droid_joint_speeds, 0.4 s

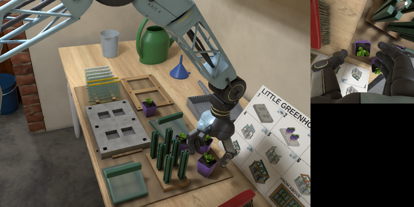R joints 18 54 15 87 -18 41 -110, 804 -102 108, 0 0 -100, -42 91 0, 84, tips 0 -56 176, 30 52 178, 0 52 178, -30 52 178. Torso joints 572. Base. Camera 339 -653 787, 33 75 -57, 93 -36 6

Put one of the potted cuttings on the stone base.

[-0.02, 0.13, -0.03, -0.01, -0.03, -0.11, 0.03, 0.65, 0.000, 0.036, 0.000, 0.000, -0.035, 0.000, 0.000, -0.035, 0.000, 0.000, -0.034, 0.000, 0.000, 0.000, 0.000, 0.000]
